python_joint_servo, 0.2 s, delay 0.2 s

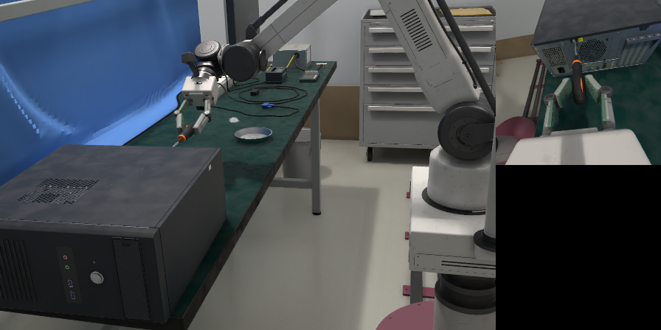R joints 8 29 128 61 99 85, 659 130 155, -4 88 -48, 100 4 0, 27. Torso joints 111. Camera 163 1339 563, 26 -89 -37, -96 -26 -6
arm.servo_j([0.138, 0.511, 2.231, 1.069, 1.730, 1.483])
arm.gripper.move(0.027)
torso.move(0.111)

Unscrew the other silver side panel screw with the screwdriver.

arm.servo_j([0.138, 0.504, 2.236, 1.069, 1.729, 1.484])
arm.gripper.move(0.000)
